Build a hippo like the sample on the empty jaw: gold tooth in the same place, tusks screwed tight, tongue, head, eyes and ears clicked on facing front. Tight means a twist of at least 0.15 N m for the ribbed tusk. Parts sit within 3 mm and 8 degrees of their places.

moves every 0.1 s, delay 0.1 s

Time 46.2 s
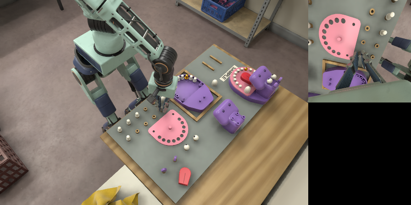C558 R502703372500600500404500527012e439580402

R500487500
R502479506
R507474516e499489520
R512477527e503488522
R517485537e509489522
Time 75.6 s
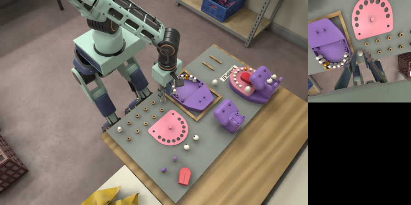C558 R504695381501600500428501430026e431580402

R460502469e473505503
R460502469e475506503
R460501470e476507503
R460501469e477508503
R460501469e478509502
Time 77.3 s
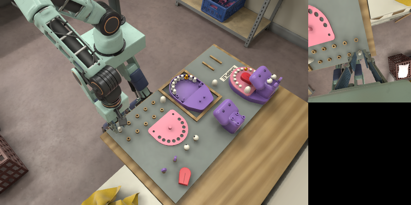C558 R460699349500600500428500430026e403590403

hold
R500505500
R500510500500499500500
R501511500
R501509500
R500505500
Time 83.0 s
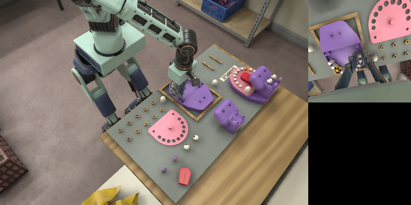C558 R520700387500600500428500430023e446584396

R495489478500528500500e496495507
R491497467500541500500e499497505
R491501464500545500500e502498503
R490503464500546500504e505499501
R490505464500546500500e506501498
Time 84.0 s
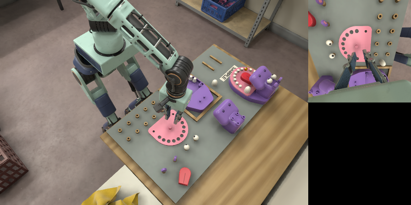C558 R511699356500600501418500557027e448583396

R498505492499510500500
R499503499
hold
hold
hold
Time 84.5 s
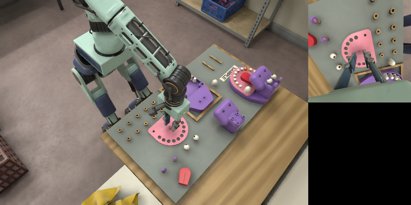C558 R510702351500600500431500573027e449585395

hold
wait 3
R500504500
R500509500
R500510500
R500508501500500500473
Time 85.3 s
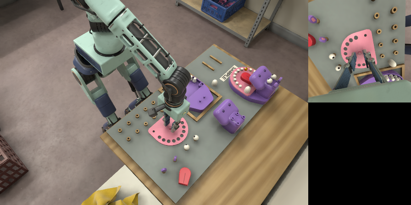C558 R510704351500600500431500572027e450586394

R500505501
hold
hold
hold
hold
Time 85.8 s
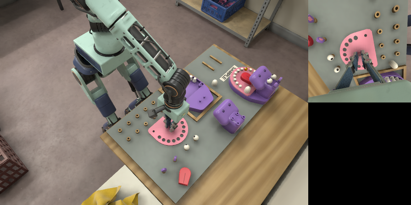C558 R510706352500600500431500572013e450586393

R500498500
R500489500500499500500
R501479501500496500500
R503474508500483500500
R505474515500468500500e490493508
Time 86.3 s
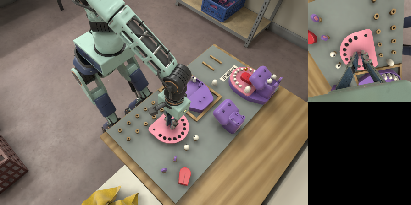C558 R510700352500600499427501568013e449584395

R508481522500457501500e489496503
R509491524501452501500
R510498526501451500500
R510499526501451500500e494504495
R511499526500450500500e494506492
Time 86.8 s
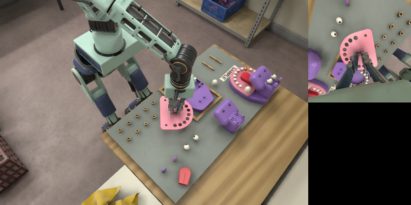C558 R515693364500600500400500491013e445582398

R511499526500450500500e495508490
R510499526501451500500e496508490
R510500526501451500500e497510488
R510500526501450500500e498512486
R510499527500450500500e500513485
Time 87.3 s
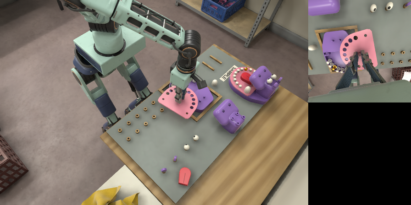C558 R521693379500600500449500414013e442586393

R510499526500452500500e502513485
R511500527501451500500e505515484
R511500526501451500500e507516485
R510499525500452500500e508516485
R508501522500459500500e509515487
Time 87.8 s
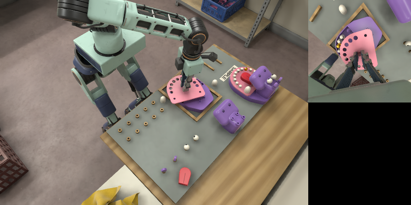C558 R527692393500600500537500407013e444593385

R507504517501468500500e509513489
R504505509501483500500e505508494
R501503503500495500500e502503497
R500502500
hold
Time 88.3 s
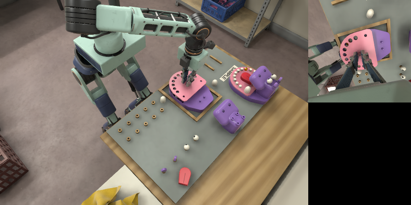C558 R529694399500600500570500429013e448599380

R500500500
hold
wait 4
R501501499500499500500
R501503499
R500504500
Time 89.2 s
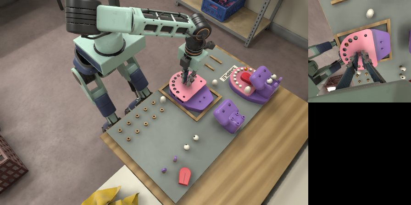C558 R530694398500600500570500429013e448599380

R500505500
R500506500
R500506500
R499506500
R499506500
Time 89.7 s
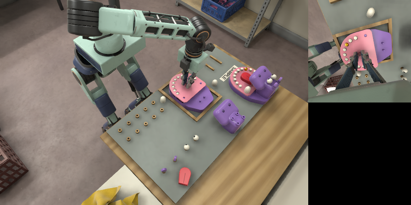C558 R530697399500600500570500429013e449600379

R500506500
R500504500
R500502500
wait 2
R500501500500500500511
hold
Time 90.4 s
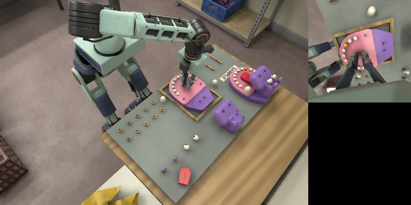C558 R530699398500600500570500429013e449601379

hold
hold
R498495499
R496486498500499500500
R486485492500495500500
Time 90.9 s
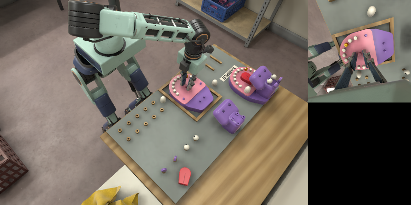C558 R529699398500600500570500429024e449600379

R470491483500489500500e463503498
R458498477500486500500e451509496
R455502475500485500500e448511498
R461505478500486500514e457511500
R470508484500489501500e469511500
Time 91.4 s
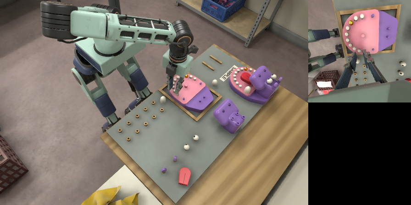C558 R513695389501600500583499444024e429602379

R481509490500493501500
R493507496
R499504499
hold
hold
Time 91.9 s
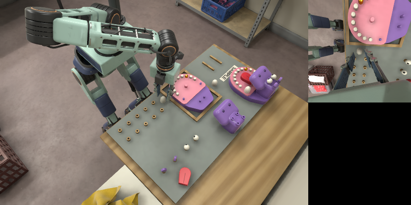C558 R504698385500600500589500453038e420606379

hold
hold
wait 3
R500506500
R501512500
R501514501
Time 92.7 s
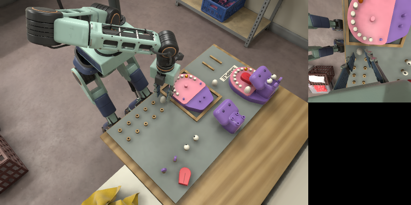C558 R504700385500600500588500453038e420606379

R500512501500500500476
hold
R500502500
hold
hold
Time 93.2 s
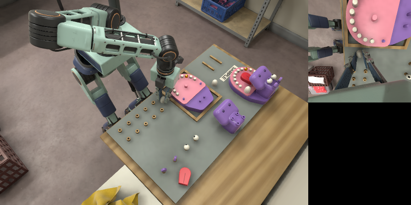C558 R504704385500600500588500453022e421607377

hold
R500498499
R500491499499500500490
R501481500500499500500
R505472500500493500500e498496503
R511470499500485500500e504501498
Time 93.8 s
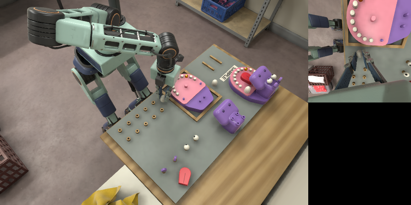C558 R505700385500600500589500454021e421606379

R522480497500471500500e517509489
R530492496500459501500e528518481
R534499495500454501500e534523479
R533501495500455500500
R528502496500462499500
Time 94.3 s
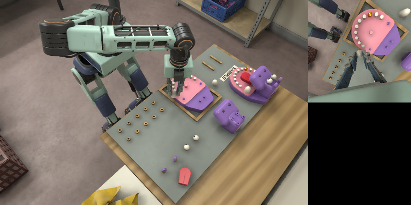C558 R517691383499600500600501510021e431612372

R521504497500472499500
R511505498499484499500
R503504500
hold
hold
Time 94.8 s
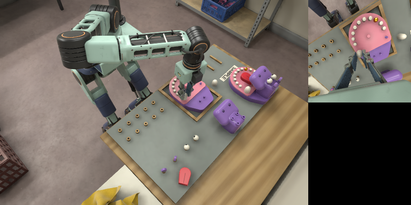C558 R526693382500600500586500551021e440618369

hold
R500500500
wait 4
R500501501
R500503502
R500505501
R500506500
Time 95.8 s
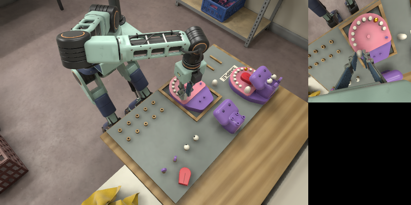C558 R526694382500600500586500551021e440618369

R500505501
R500500500
hold
hold
hold
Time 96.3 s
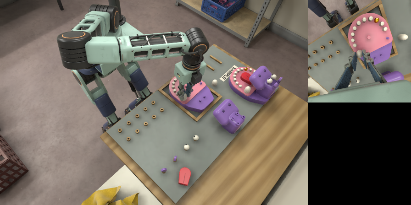C558 R526695382500600500586500551021e440618368

hold
hold
R500499500500523500504
R500500500500547500500e499483508
R499500500500555500500
R500500500500555500500e501479512
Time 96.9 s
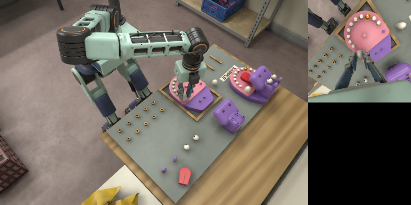C558 R526694382500600500598500518021e440614370

R500500500500555500500
R500500500500556500500e503477515
R500500500500557500500
R500500500500557500500e505477516
R500500500500555500500
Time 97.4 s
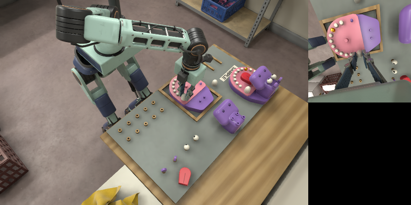C558 R526695382500600500564500423022e441601378

R500500500500556500500e507479518
R500500501500556500500
R500500500500556501500e510480521
R500500500500556500500
R500500500500556500500e510482521
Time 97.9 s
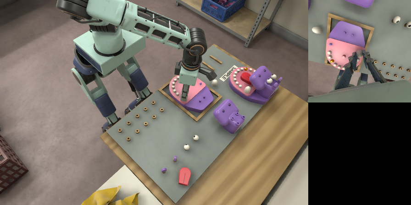C558 R526695382500600500465500406022e446590388

R500499500500557500500
R500500500500555500500e511485520
R500500500500555500500
R500500500500557500500e511488519
R500500500500556500500
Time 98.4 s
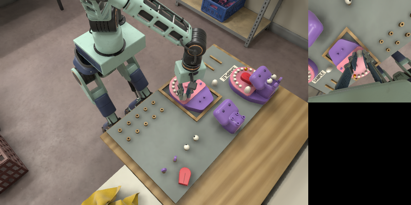C558 R526695382500600500401500484022e452581400

R500500500500556500500e510491518
R500500500499556500500
R500500500499555500500e509494515
R500500501500556500500
R500500500500552500500
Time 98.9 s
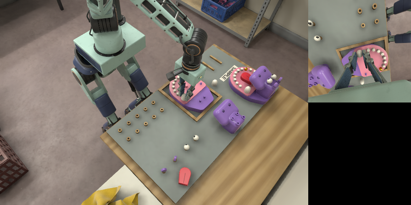C558 R526695382500600500438500578022e458576409

R501499500500533500500
R501499500500512500500
hold
hold
R500500500500476500510e495503491
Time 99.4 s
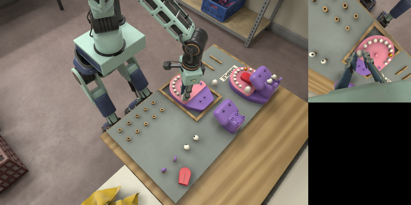C558 R526695382500600500483500599022e460575413

R499500500500451500500
R499500500501441500500
R500500500500442500500e490508483
R500500499500441500500
R499500500500440500500
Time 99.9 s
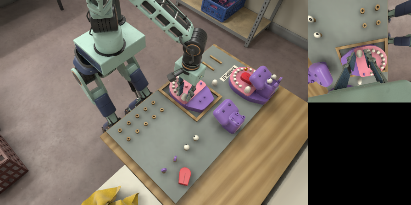C558 R526695382500600500418500558032e456577407

R500500500500441500500e489511480
R500500500500442500500
R500500499500441500500e488515477
R500500500500442500500
R500501500500441500500e488519476
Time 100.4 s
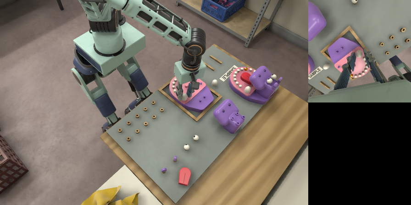C558 R526695382500600500412500452032e450583396

R500500500500442500500
R500500500500441500500e490522477
R500500500500441500500
R500501500500442500500e493524478
R500500500500441500500
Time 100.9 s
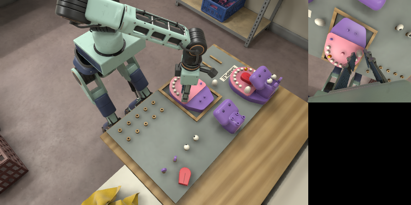C558 R526695382500600500503500400032e443594384

R500500500500441500500e495525481
R500500500500442500500
R500501500500442500500e497524484
R500500500499442500500
R500500501500442500500e499524486
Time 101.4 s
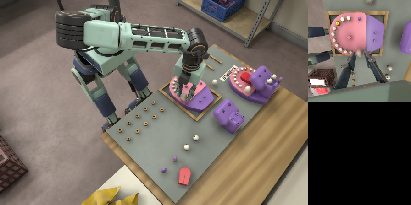C558 R526695382500600500591500459032e440607374

R499500501500444500500
R500501500500453500500e500520490
R500500500499469500485
R500500500500495500500
R500500500500519500500
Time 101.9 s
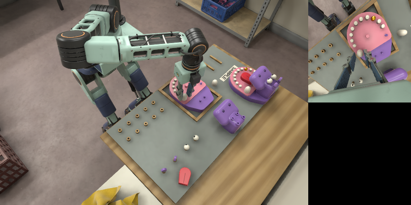C558 R526695382500600500589500546031e439618368

R500500500500540501500e501485507
R500500500500553501500
R500500500500558500493e502478513
R500501500500559500504
R500501500500560500500e504476515
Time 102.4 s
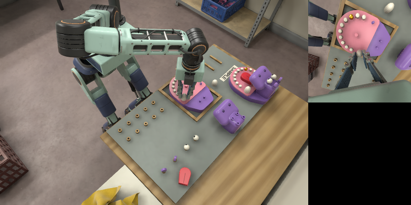C558 R526695382500600500597500475021e440609373

R500501500500558501500
R500501500500559501500e507477517
R500501500499558501500
R500501500500559501500e509478520
R500501500500558500500
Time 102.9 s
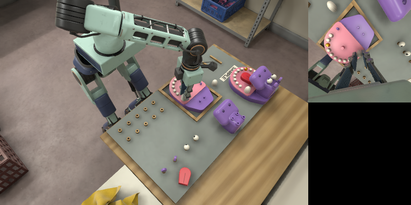C558 R526695382500600500520500402021e443596382

R500501500500559500500e510479521
R500501500500559501500
R500501500500558501500e512483521
R500501500499558500500
R500501500499559500500e512485522
